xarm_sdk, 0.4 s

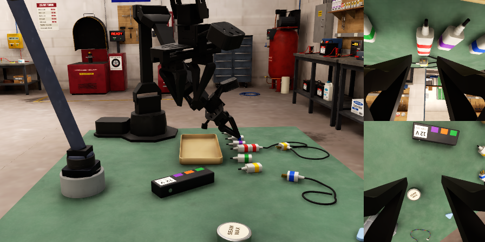R 259 -71 231, 1 11 -99, 63 77 9, 44. L 368 290 60, 70 13 -71, -18 98 0, 32. Camera 318 -714 344, -11 96 -24, 99 11 -2
right.set_servo_cartesian([258.7, -71.0, 231.1, 175.0, -3.6, 140.8])
right.set_gripper_position(567)
left.set_servo_cartesian([367.6, 289.9, 60.4, 179.7, 45.2, -170.0])
left.set_gripper_position(412)

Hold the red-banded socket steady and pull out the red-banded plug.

right.set_servo_cartesian([258.7, -70.9, 231.2, 175.0, -3.6, 140.8])
left.set_servo_cartesian([371.2, 290.5, 50.4, 180.3, 45.0, -170.3])
